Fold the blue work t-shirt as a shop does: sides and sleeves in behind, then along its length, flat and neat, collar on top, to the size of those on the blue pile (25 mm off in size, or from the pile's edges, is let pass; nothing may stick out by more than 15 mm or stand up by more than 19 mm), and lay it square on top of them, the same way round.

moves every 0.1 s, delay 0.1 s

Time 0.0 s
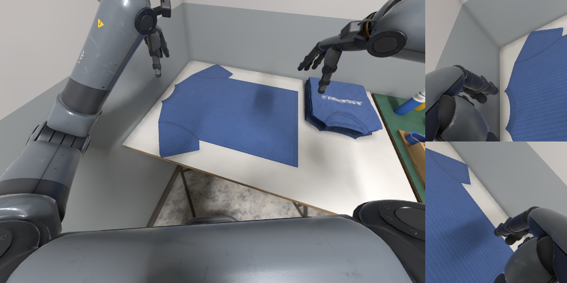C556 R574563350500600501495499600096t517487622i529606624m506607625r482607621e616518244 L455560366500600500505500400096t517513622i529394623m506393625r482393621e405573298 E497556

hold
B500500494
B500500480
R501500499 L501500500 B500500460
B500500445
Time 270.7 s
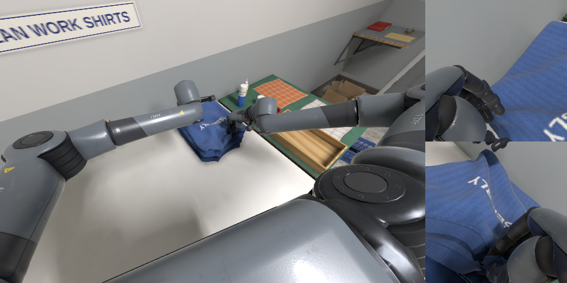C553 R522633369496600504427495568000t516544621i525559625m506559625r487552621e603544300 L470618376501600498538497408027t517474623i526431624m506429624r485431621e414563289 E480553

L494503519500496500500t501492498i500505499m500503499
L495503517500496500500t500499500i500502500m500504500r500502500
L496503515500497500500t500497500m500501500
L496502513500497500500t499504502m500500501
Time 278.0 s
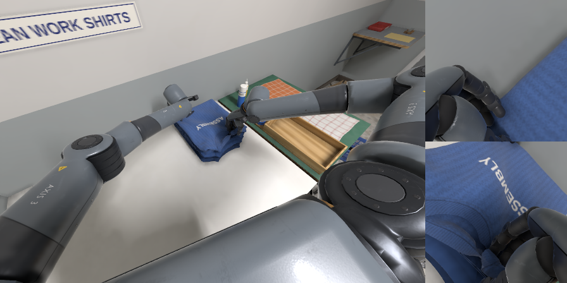C552 R525633367516598485428522566029t517526624i526570625m506571625r486567621e598540307 L452636397502600496546495411023t517473624i525433625m506434625r486434621e432570292 E480553

R501498499495500494500t500492500i501510500m500506500r499508500
R501497500495500495500t500491500i501511499m500506501r499509500 L500502500
R500495500i501510499m500504501
R499494501499500499500t500495500i501507499
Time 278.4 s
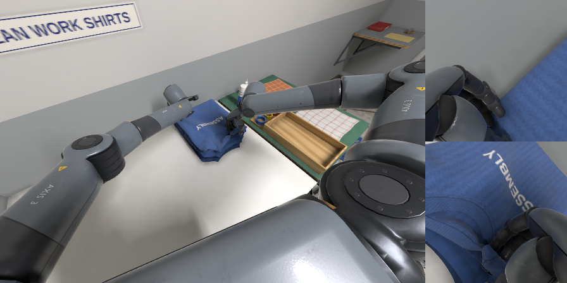C552 R526631366524595478431533564044t517519624i527581624m506578624r485575621e595540310 L452636397502600496546495411023t517473624i525433625m506434625r486434621e432570292 E480553

R498493503i500501500 Lt499500500
R497494504i500495501
R498496503i499493501
Lm500499499
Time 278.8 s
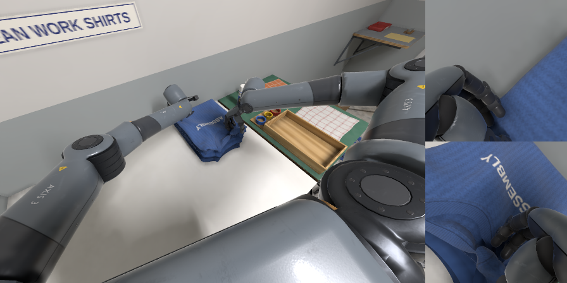C552 R525629367525594477431534564052t517514624i527585624m506580625r484580621e595540310 L452636397502600496546495411023t517473624i525433625m506434625r486434621e432570292 E480553

hold
Li500499501
Lt500500499
Lm500500501
R501501499 Li500499500
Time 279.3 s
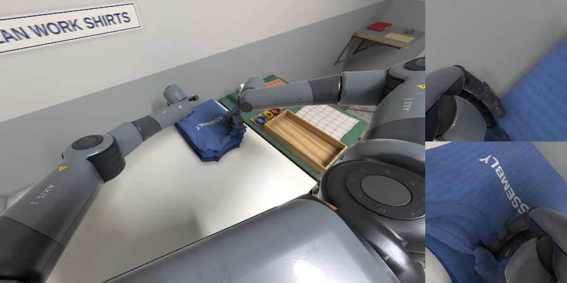C552 R525628367525594477431534564050t517514624i527580625m506580625r484580621e595539310 L452636397502600496546495411023t516473623i525434625m506433624r486434621e432570292 E480553

R502501499 Lt501501500
R503501498
R503501498 Lt500500501
R504502498
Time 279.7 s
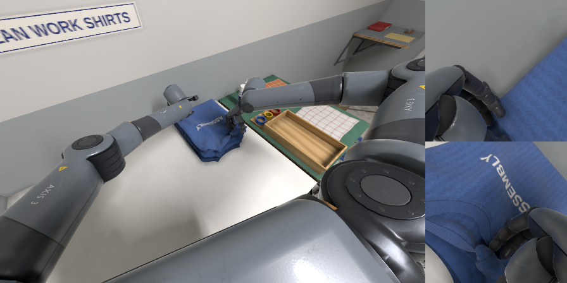C552 R526629366525594477431534564050t517514624i527580625m506580625r484580621e595539310 L452636397502600496546495411023t517473623i525434625m506433625r486434621e432570292 E480553

R504502498
R504502498
R505502499
R506502500
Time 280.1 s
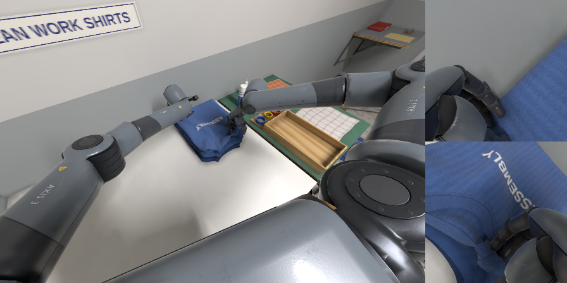C552 R528629365525594477431534564050t517514624i527580625m506580625r484580621e596539309 L452636397502600496546495411023t517473624i525434625m506433625r486434621e432570292 E480553

R506502500
R506502500 Li500498500
R505502500
R505502500
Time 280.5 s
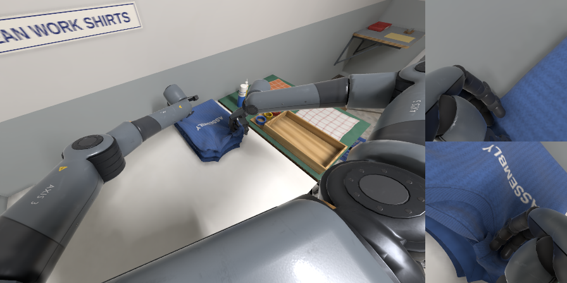C552 R531630365525594477431534564050t517514624i527580625m506580625r484580621e597539307 L452636397502600496546495411023t517473624i525434625m506433625r486434621e432570292 E480553

R506502500 Lt500500499
R506502500
R505502501
R504501501
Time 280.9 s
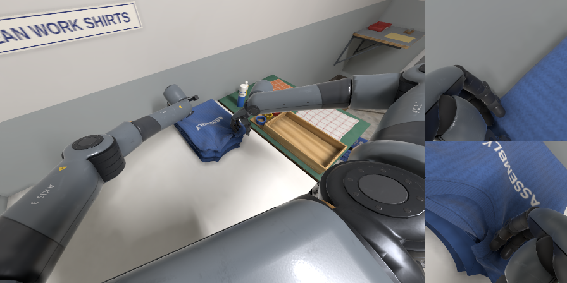C552 R533631365525594477431534564050t517514624i527580625m506580625r484580621e598539306 L452636397502600496546495411023t517473623i525433624m506433625r486434621e432570292 E480553

R504501500
R503501500 Lt500498500i500501500m500501500r500504500
R503501500 Lt501494499i500503499m500502499r500505500
R502501501 Lt501493499i500504499
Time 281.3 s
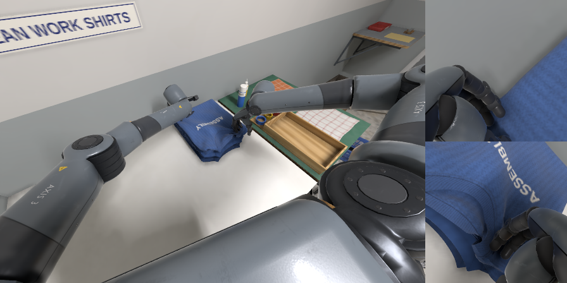C552 R534631365525594477431534564050t517514624i527580625m506580625r484580621e599539306 L452636397502600496546495411022t517472623i525434624m506434625r486435621e432570292 E480553

Lm500502499r500503500
L500501500t500498500i500501500m500501500
Lt500501500
Lr500501500
R500499500 Lt499503501i500499501r500501500
R499495500501500501500
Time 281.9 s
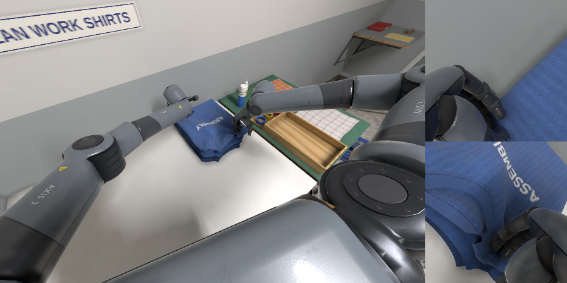C552 R535632366525594477431534564050t517514624i527580625m506580625r484580621e599539306 L452636397502600496546495411015t518468622i525436624m506436624r486439621e432570292 E480553

R498490500502500502500 Lt499503501m500500501
R497489500503500503500 Lr500501500
R497491500503500504500 Lt500501500
R496493500504500505500 Lm500501500r500501500
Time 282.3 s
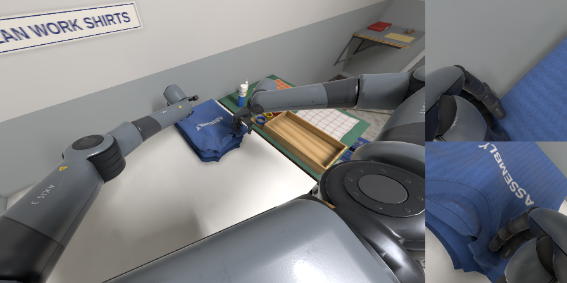C552 R534628366522595480430530565050t517514624i527580625m506580625r484580621e600537304 L452636397502600496546495411017t517470623i525436624m506436624r486440621e432570292 E480553

R496494500505501506500
R495495499506501506500
R494495499506500507500t500499500i500501500m500501500r500501500
R492496500507500508500
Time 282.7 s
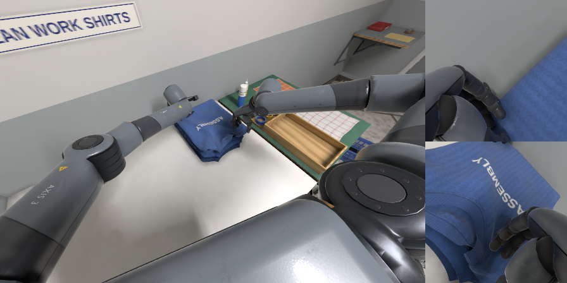C553 R532626366514598487429520567050t517514624i527580625m506580625r484580621e602536300 L452636397502600496546495411017t517470623i525436624m506436625r486441621e432570292 E480553

R492496501507501508500
R491497499507501508500
R491497500508501508500
R490499499508500508500
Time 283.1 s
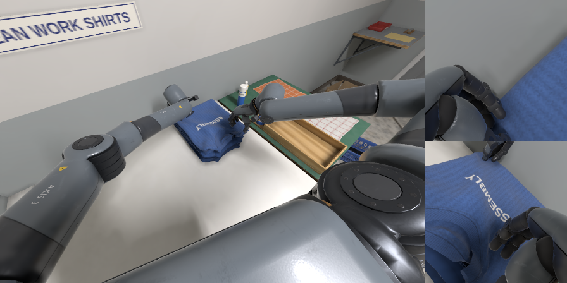C553 R528624366503600497428504569051t517513624i527581625m506581625r484581621e605536297 L452636397502600496546495411017t517470623i525436624m506436625r486441621e432570292 E480553

R490500500508500508500
R491500500507501509500
R491501500507500509500
R491502499508500508500
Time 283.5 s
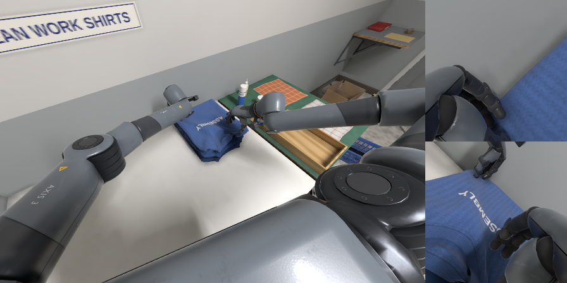C553 R523623366491599509429487569052t517513624i527581625m506581625r484581621e607538294 L452636397502600496546495411017t517470623i525436624m506436625r486441621e432570292 E480553

R490503498507500508500
R490504498507500508500
R491505500507500507500
R491505500506500507500
